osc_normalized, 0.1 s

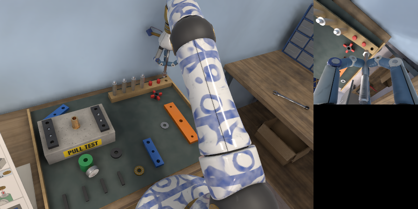R 642 -207 919, -2 1 -100, 10 -99 -1, 7, tips 0 -12 132, 10 6 132, -10 5 132. Base. Camera 42 229 1453, 56 -40 -73, -47 -88 11

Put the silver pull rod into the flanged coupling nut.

[-0.021, 0.077, 0.041, 0.001, -0.004, 0.217, 1.00, 0.000, 0.006, -0.006, -0.006, 0.000, -0.006, 0.006, -0.007, -0.006, 0.000, 0.000, 0.000]
